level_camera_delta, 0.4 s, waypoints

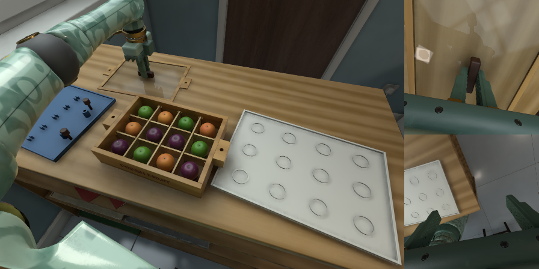R 530 137 134, 0 100 0, 90 0 -44, 110. L -201 419 601, 0 100 0, 25 0 97, 15. Base. Head 26 52. Camera 440, 0 79 61, 100 0 0

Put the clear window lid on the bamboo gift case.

R500500500 L501440497500500500485 B500500500
